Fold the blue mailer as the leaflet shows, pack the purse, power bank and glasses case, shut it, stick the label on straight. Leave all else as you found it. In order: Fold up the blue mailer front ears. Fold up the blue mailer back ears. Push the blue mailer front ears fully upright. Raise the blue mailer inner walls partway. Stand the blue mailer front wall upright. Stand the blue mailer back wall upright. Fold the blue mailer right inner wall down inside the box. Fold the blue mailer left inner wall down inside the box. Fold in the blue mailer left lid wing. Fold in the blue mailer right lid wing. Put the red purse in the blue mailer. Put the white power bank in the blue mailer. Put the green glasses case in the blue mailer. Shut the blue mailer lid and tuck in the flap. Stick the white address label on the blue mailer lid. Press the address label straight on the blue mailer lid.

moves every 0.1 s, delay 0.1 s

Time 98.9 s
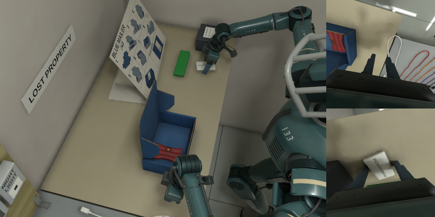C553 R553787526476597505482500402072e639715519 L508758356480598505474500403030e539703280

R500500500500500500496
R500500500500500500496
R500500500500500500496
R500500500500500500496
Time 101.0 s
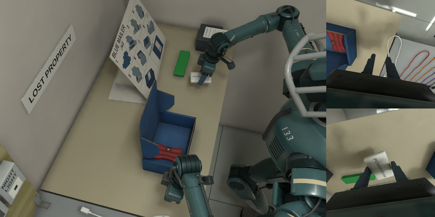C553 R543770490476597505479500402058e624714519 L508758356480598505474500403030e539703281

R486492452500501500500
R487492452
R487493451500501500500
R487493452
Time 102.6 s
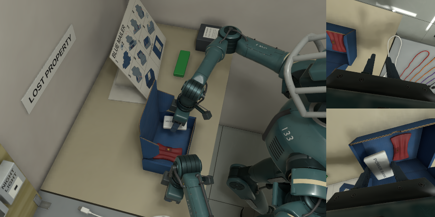C553 R514764429477597506474500403057e565715490 L508758356480598505474500403030e539703281

R500503500
R500518499
R501535498
R501543498
R501539498
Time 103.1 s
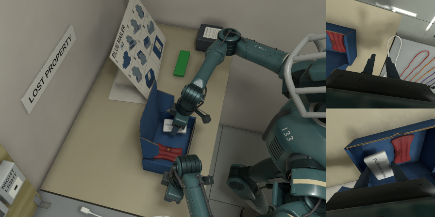C553 R514769428477597506474500403057e565719490 L508758356480598505474500403030e539703280

R501532498
R501524499500499500512
R500514500
hold
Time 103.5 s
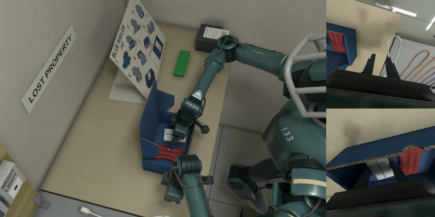C553 R515786428477597506474500403059e566726489 L508758356480598505474500403030e539703280

hold
R501498500
R500489500
R500478500
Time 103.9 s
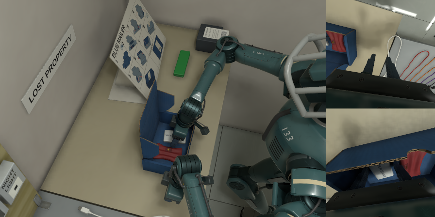C553 R515787428477597506475500403069e566726489 L508758356480598505474500403030e539703280

R500469500
R500464500
R500462500
R501463503500502500500
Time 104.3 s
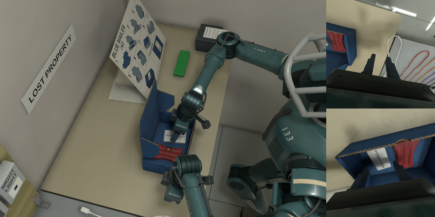C553 R515775428477597506475500403069e565720489 L508758356480598505474500403030e539703280

R509476517500508499500
R518491532499515498500
R523499540498519497500
R523500540498520497500
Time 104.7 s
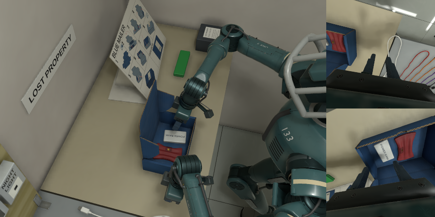C553 R518764434478597508464499407069e569715494 L508758356480598505474500403030e539703280

R523499540498520497500
R522500540499519497500
R519501541498519497500
R515502542498519498500
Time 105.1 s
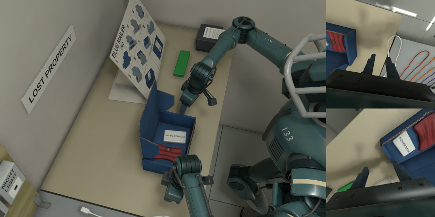C553 R527764449484598510442499419069e582716505 L508758356480598505474500403030e539703280

R510503543498519498500
R505505543498519498500
R499506544497519498500
R496507544497519499500
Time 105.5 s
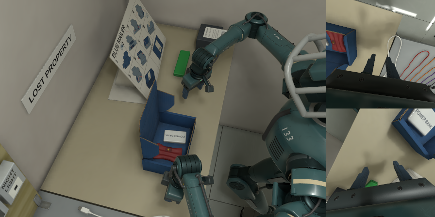C553 R533765470491599510419499441069e595716513 L508758356480598505474500403030e539703280

R494508544498519499500
R494508545498519499500
R494508545497519500500
R494507545497519500500
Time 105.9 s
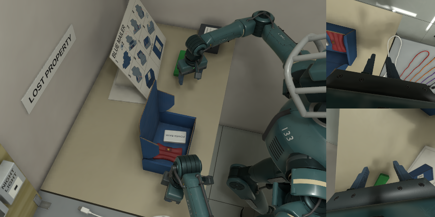C553 R531769489496600508406499466069e602717515 L508758356480598505474500403030e539703280

R494507546498519500500
R494508545498519499500
R494508545497519499500
R493507545497519500500e493500498
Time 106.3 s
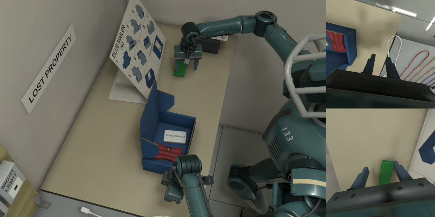C553 R529772508498600504400498494069e604718516 L508758356480598505474500403030e539703280

R493507545498519500500e490499497
R494508541498517500500e490501496
R496505525499511500500e492501497
R498502509
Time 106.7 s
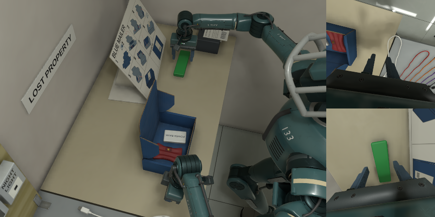C553 R526775527500600500402500521069e600719515 L508758356480598505474500403030e539703280

hold
hold
R501514499
R502527498
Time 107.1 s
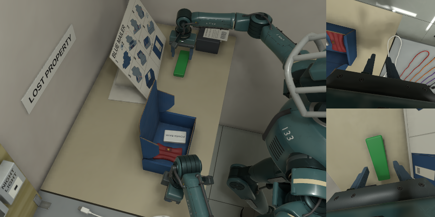C553 R526776529500600500403500525069e599719514 L508758356480598505474500403030e539703280

R502531498
R500524499
R500514500
hold
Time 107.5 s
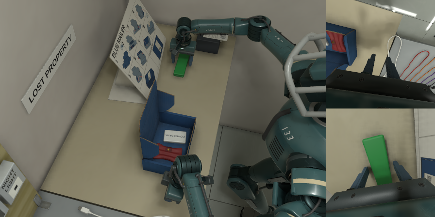C553 R526787529500600500403500525069e599722514 L508758356480598505474500403030e539703280

R500500500
R500500499500500500496
hold
R500500500500500500496
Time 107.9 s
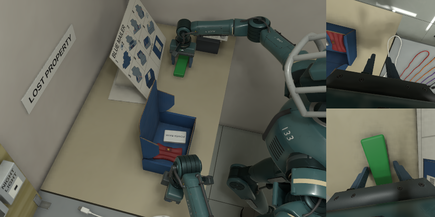C553 R526788529500600500403500525068e599723514 L508758356480598505474500403030e539703280

R500500500500500500496
R500500500500500500496
R500500500500500500496
R500500500500500500496
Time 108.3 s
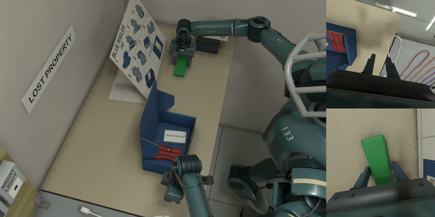C553 R526788529500600500403500525060e599723514 L508758356480598505474500403030e539703280

R500500500500500500496
R500500500500500500496
R500499500500500500496
R500499500500500500496
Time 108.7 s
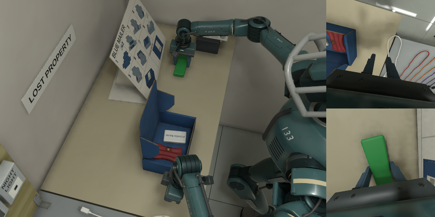C553 R526788529500600500403500525052e599723514 L508758356480598505474500403030e539703280

R500500500500500500496
hold
R500500500500500500496
R500496500
R500479500
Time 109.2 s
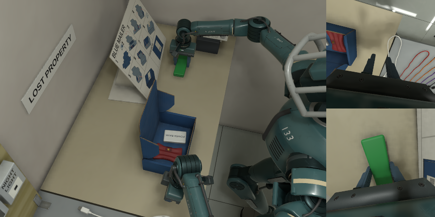C553 R526788529500600500403500525049e599723514 L508758356480598505474500403030e539703280

R500460499
R501456492
R502464482
R504478469
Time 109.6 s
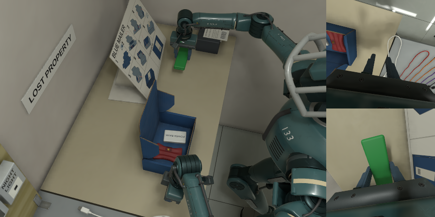C553 R526773526499600500403499525049e601719515 L508758356480598505474500403030e539703281

R505488458
R506494452
R506496449
R507497449
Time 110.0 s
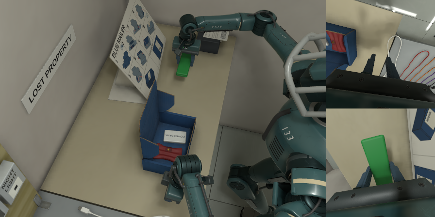C553 R528768509499600500403499525049e603717516 L508758356480598505474500403030e539703281

R507497448
R506497448499501500500e491499497
R506497449e488497496
R506496449
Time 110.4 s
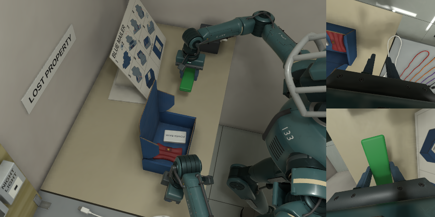C553 R531767487499600500403499526049e601717515 L508758356480598505474500403030e539703281

R506496449
R506496449
R506497449
R506496449500500500500
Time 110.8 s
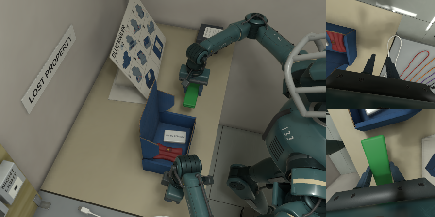C553 R533765465499600500403500526049e594717512 L508758356480598505474500403030e539703281

R505496450
R502497450
R498498453
R490498457500500500500
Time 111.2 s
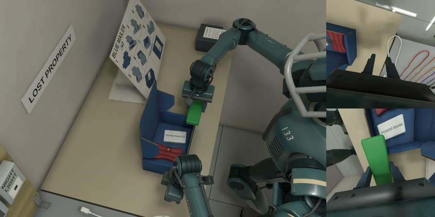C553 R535764443500600500403500526049e581718505 L508758356480598505474500403030e538703281

R481498460
R472499464e468494466
R465501467e470494464
R460501469e473496463
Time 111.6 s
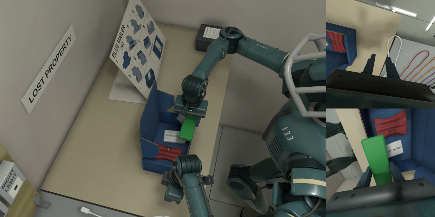C553 R526763427500600500403500526049e567717492 L508758356480598505474500403030e538703281

R461501473500500501500e476500462
R475500483e486498476
R491500494e495499491
hold
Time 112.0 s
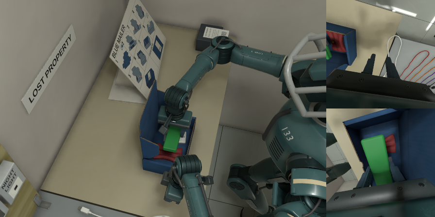C553 R513764417500600500403500526049e557716478 L508758356480598505474500403030e539703281

hold
hold
hold
R500516501
R500532501
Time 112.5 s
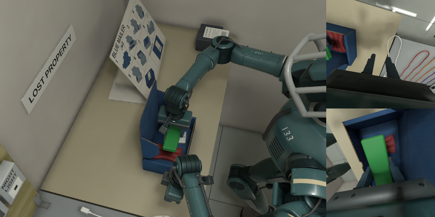C553 R513764417500600500403500526049e557716478 L508758356480598505474500403030e539703280

R500537500
R499532500
R500526500
R500520500500500500512
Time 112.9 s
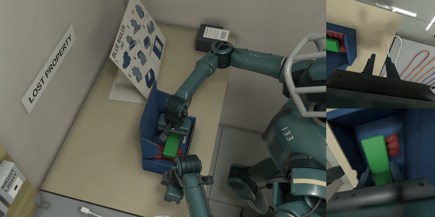C553 R513777417500600500403500526049e558723478 L508758356480598505474500403030e539703280

R500511500
hold
hold
R500497500 L498500501502500499500
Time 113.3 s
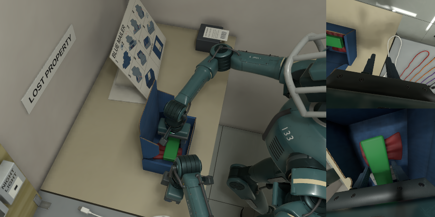C553 R513783417500600500403500526061e558726477 L508758356480598505474500403030e539703280

R500485500 L490501506507501496500
R500471500 L481502512512502492470
R500459500 L475503514514502490500
R500453499 L474503515515502490500
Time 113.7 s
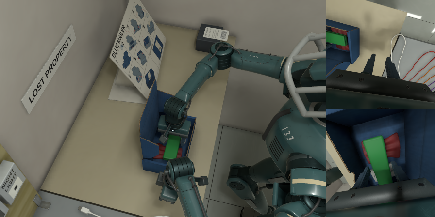C553 R513777417500600500403500526061e558723478 L504759358486598514474510404027e538704280

R497450494501500502500 L475502515515502490500
R494451489501501503496 L476502515515502490500
R492450487501501503500 L475502515515502490500
R491451487501501503496e495466484 L474502516515501491500
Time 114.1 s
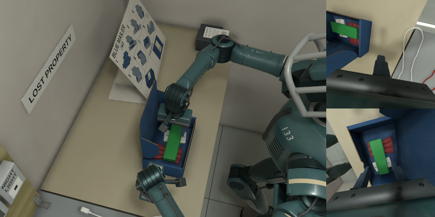C553 R512756415497600500404497526057e556712476 L493760365502594535474534410000e535709284

R489453488502500504500e498461484 L475503520516501492500
R486453488502500505496 L475505524517501493500
R484453489501500505500e500465479 L477507529517501494500
R481454489501500505496e502464476 L480510533517500495500
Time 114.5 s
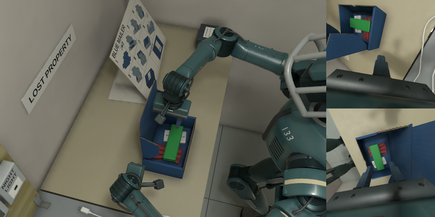C553 R507736410492600502404491527049e555697468 L483762373514582556479557421000e530715291

R479454490501500505500e502467472 L489513535517500496500
R476458491502500506496 L498517535517500496500
R468471498502500508500 L506520535518500496500e499527514
R463486504502500509496 L511522535517500496500
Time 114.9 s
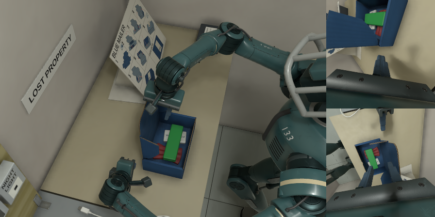C553 R498717406485599504405484526041e555684456 L478767387520564574483577438000e526725301

R473496506 L513523537513500496500
R489499503501500503496 L512521537508499497500
L508512524504499499500
R501500500500500501497 L503504509
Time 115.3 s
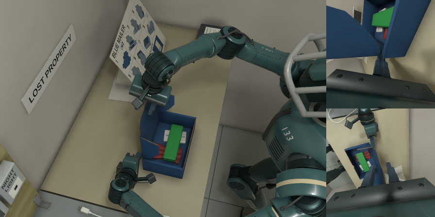C553 R488713407477597506406476526033e555682450 L483777403523548585488588454000e526736309

R500501499500500500500
hold
hold
R499514497 L501500498
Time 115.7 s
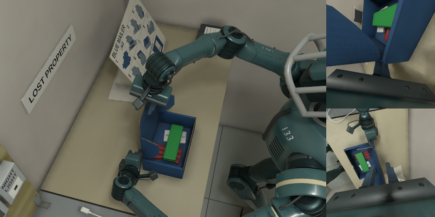C553 R488713407476597507407475526030e555682450 L484778405523547585488588455000e526737310

R497528495500499499483 L503500498
R499528495499499498500 L503501498
R505518497499500497479 L503500499
R515509496500500499500 L503499498
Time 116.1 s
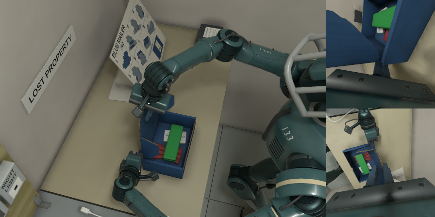C553 R487721405478597506406477525013e553687451 L484778405523547585488588455000e527737308

R520505495501500502500 L503500498
R514504497
R506504499501501502500
R504505500502501508500
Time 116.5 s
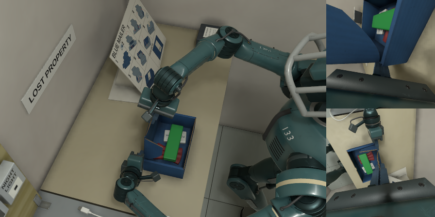C553 R494723403476597506406476525002e554687456 L486777404523547585488588455000e527737307

R506507499504500515500
R506508500505500519500
R503508500505500519500 L500500500
R501508501505500519500
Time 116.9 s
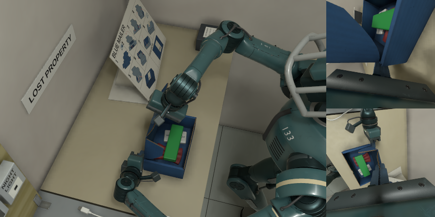C553 R496723403459591511413458524002e556685461 L486778404523547585488588455000e527737307

R501509501505500519500
R500509501505500519500
R499509501506500519500
R498509502506500519500 L500500500
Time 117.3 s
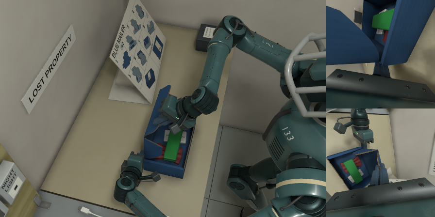C553 R497725402435574517429433520002e558683464 L486778404523547585488588455000e527737307

R497509502505500518500
R496509502505500518500
R494510503506500518500
R493510503506500519500
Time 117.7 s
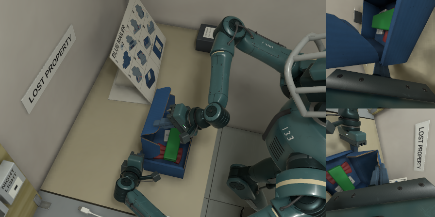C553 R497728403417551522451414514002e557683462 L486778404523547585488588455000e527737307

R493510503506500518500
R493509503506500518500e496499480
R492509504506501518500e497494472
R491509504506501518500e497496469
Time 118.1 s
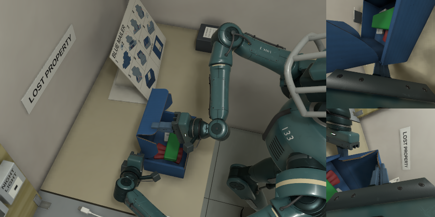C553 R494731403406524524477403507002e555685457 L486778404523547585488588455000e527737307

R491508504505501517511e496503474
R494504503504501510500e497505485
hold
R500501500501500500500
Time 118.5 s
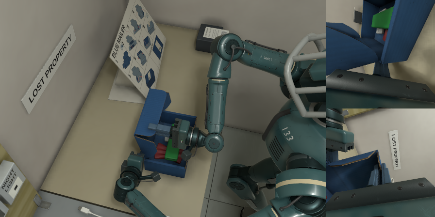C553 R491734404403500526500400501013e553685447 L486778404523547585488588455000e527737307

R502500499500500498540
R512495496498500492540e505487504
R524488494496500485540e513471506
R531478492495501481500e517466511
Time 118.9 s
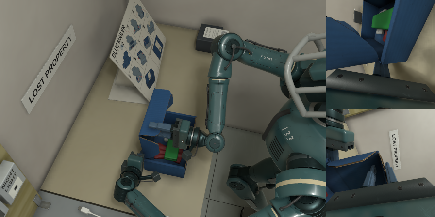C553 R493734404404504526496400501031e554683447 L486778404523547585488588455000e527737307

R529470492495501480500e519468518
R517460495494501480500
R503455499494501480500
R482465505494500481500
